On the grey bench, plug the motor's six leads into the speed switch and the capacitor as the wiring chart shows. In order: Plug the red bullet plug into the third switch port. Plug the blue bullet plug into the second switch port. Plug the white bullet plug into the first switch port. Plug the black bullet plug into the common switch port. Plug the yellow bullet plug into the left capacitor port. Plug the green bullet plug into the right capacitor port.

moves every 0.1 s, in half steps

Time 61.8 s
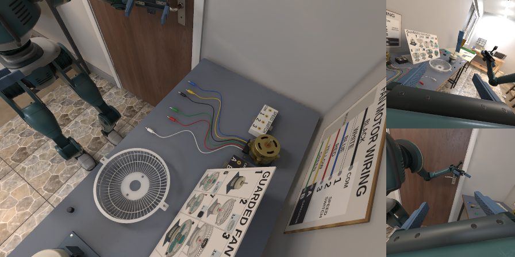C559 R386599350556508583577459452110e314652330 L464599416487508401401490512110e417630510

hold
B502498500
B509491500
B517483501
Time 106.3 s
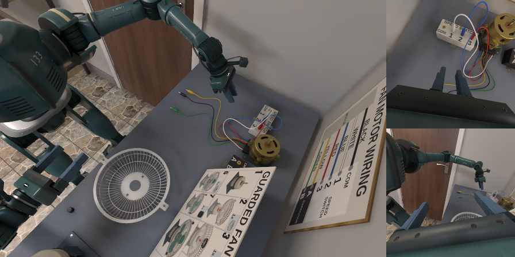C559 R425625305544508590583459463110e356678275 L544650375546588485458507410025e470599440

L420490525522510542500
L418494528522508542500
L418496529522508542500
L418500529522508542500
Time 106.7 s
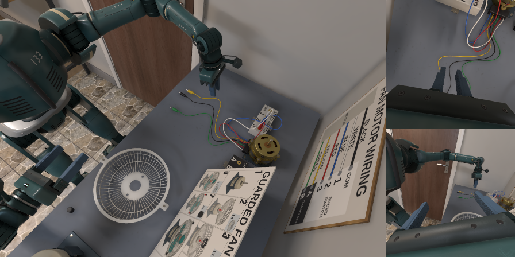C559 R425625305544508590583459463110e356678275 L526649381517599498451507413025e469596440

L421504531522508544500
L421508531522508544500e501492490
L423516533522510542500
L425524535522510542500
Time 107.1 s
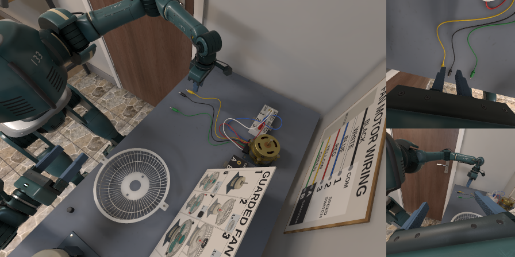C559 R425625305544508590583459463110e356678275 L509651388486598514443504418025e469595439

L435530534522508540500
L446530529519506534500
L460530522512504525500
L471532517
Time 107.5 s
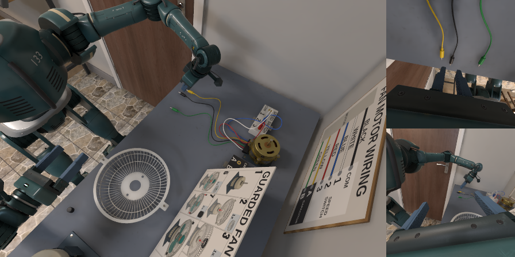C559 R425625305544508590583459463110e356678275 L498657394466591526440500420025e471598438

L481524514502500504500
L491510507
hold
hold
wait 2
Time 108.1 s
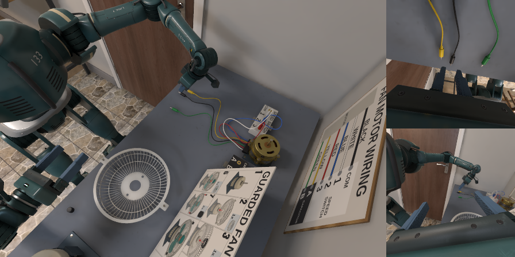C559 R425625306544508590583459463110e356678275 L497660395465590526440500420025e470600440

L500514500
L498528500
L498538500500502500500
L498540500
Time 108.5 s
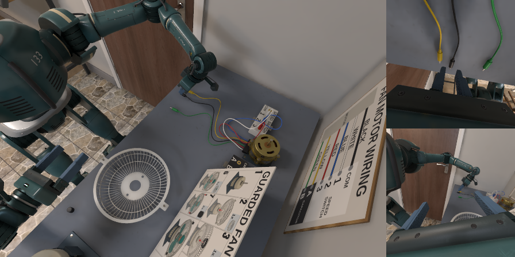C559 R425625306544508590583459463110e356678275 L496665395466590526440500420025e471601440

L498534500
L500526500
L500518500
L500510500
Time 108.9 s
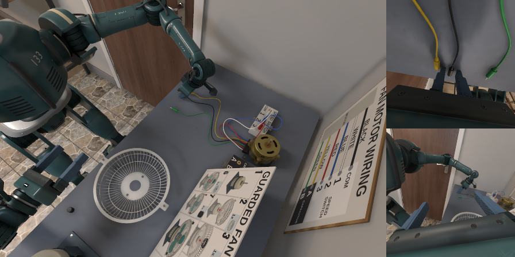C559 R425625306544508590583459463110e356678275 L496670395466590527439500421025e471604439

hold
L500504500
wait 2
L504504496
L507502493500500500475
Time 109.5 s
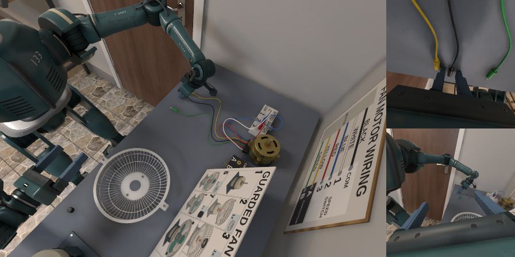C559 R424625306544508590583459463110e356678275 L496671395465590527439500421024e471604439

L509502493498500500500
hold
hold
L500500498
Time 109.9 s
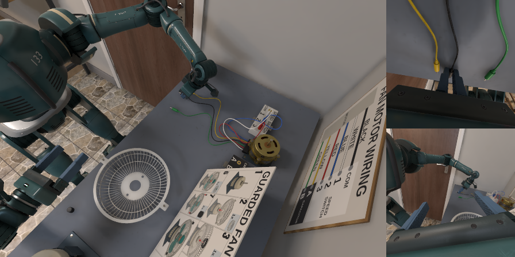C559 R425625305544508590583459463110e356678275 L497671394465590526439500421010e472604438

L502484500e498488500
L506466501500500498500e496482502
L516452501495498488500e491480515
L530448499488494477500e485478530
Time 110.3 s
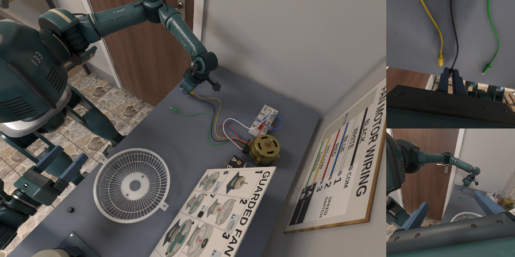C559 R425625305544508590583459463110e356678275 L500663394471593523440501420010e471601439

L550446499483492467500
L568446498480492462500
L580452495478492458500
L586460492478492458500
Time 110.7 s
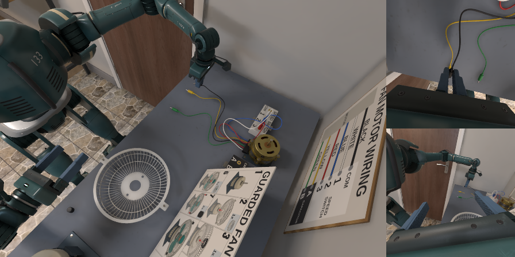C559 R425625305544508590583459463110e356678275 L515652394498600507446505416010e467597446

L591470490478492458500
L595476485478492458500
L597482483478492458500
L597486481478492458500e498506504
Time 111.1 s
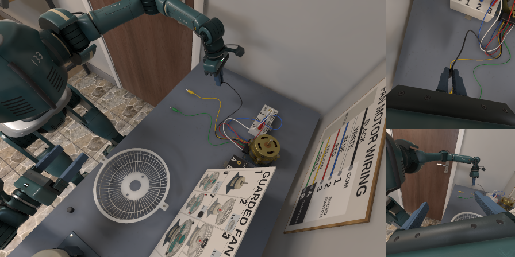C559 R425625305544508590583459463110e356678275 L536647390529595492453507412010e467598447

L595492481478492458500e502506500
L594496477478492458500e504510496
L594502473478492456500
L594504473478490456500
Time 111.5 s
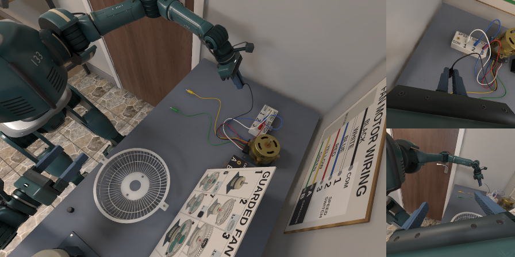C559 R425625305544508590583459463110e356678275 L556647386558579481461507408010e468600446

R500500500 L590508470478492458500
L587510468478492458500
L583514466478492458500
L575516467478492462500
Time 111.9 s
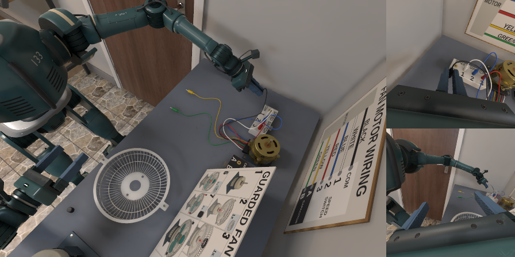C559 R425625305544508590583459463110e356678275 L575649379580554474468503405010e471606439

L561518468483494471500
L551522469490496481500
L540520474495498490500
L528520479e512512451
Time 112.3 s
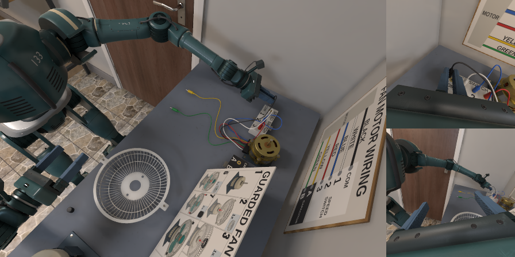C559 R425625305544508590583459463110e356678275 L586652373586542473470500405011e475613428

L515512489e505504469
Le505502488
hold
hold
hold
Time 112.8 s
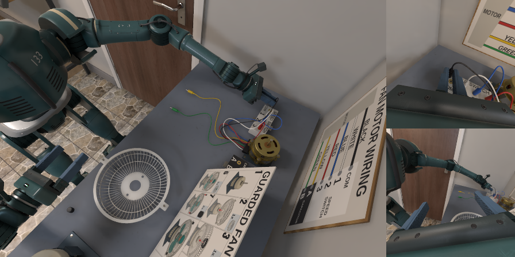C559 R425625305544508590583459463110e356678275 L587653372586542473470501405011e476614424

hold
hold
L497504492498500498500
L495506484
L497508488
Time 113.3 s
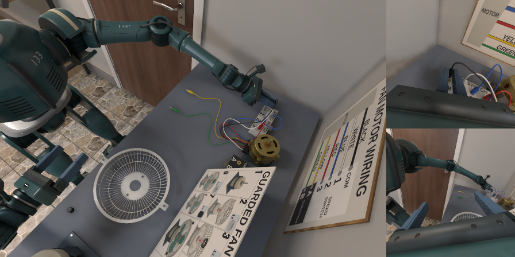C559 R425625305544508590583459463110e356678275 L586654370587541473470500405011e476614423

L497508494
L500512500
L500512500
L500512500
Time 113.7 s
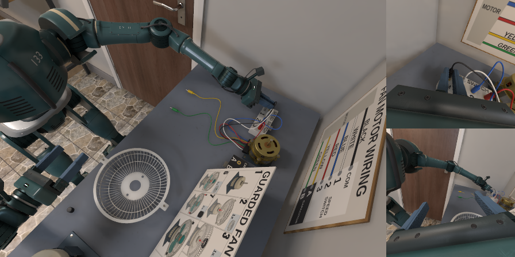C559 R425625305544508590583459463110e356678275 L586656370587541473470500405011e476616423

L500510500
L500510500
hold
hold
L500514500
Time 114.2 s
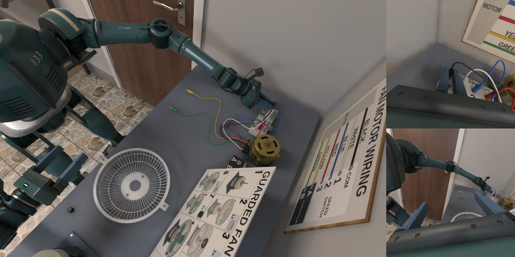C559 R424625306544508590583459463110e356678275 L586657370587541473470500405011e476617423

L500522500
L500526500
L502528500
L502528500
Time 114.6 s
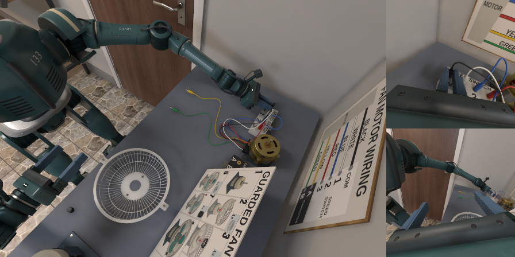C559 R424625306544508590583459463110e356678275 L586659370587540472470500405011e476619422

hold
L500520500
hold
hold
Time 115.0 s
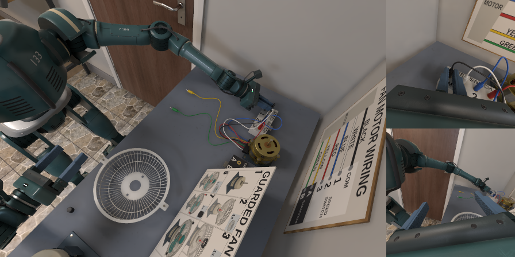C559 R424625306544508590583459463110e356678275 L586659370587540472470500405011e476619422

L500512500
L500504500
L500500500
L500496500
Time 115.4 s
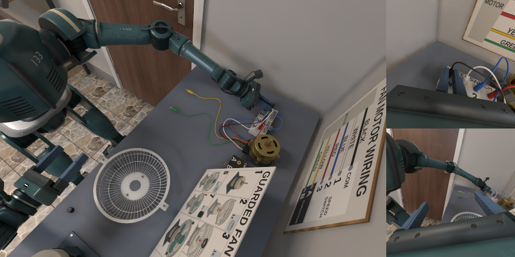C559 R425625305544508590583459463110e356678275 L586659370587541473470500405011e476618422

hold
hold
hold
L500496500500500500515
L500496500500500500509
